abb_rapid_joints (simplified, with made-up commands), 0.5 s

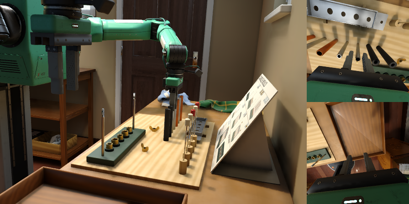R joints 114 80 -101 109 -82 100 -147, 485 -476 294, 0 0 -100, -6 -100 0, 34. L joints 95 36 -107 104 -90 75 -112, 563 147 121, 0 0 -100, 1 -100 0, 27. Torso joints 644. Base. Camera 778 -922 387, -26 94 -22, 96 28 4
T_ROB_R: MoveAbsJ [113.7,79.7,-101.1,109.3,-82.0,99.8,-146.8], v10, fine, tool0;
T_ROB_R: g_MoveTo 33.6;
T_ROB_L: MoveAbsJ [94.7,36.3,-107.1,104.3,-89.9,75.2,-112.2], v10, fine, tool0;
T_ROB_L: g_MoveTo 26.6;
Set_torso [643.9];
Set_base [0.0,0.0,0.0];

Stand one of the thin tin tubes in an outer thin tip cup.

T_ROB_L: MoveAbsJ [94.8,36.2,-107.1,104.2,-89.9,75.3,-112.2], v10, fine, tool0;
T_ROB_L: g_MoveTo 0.0;
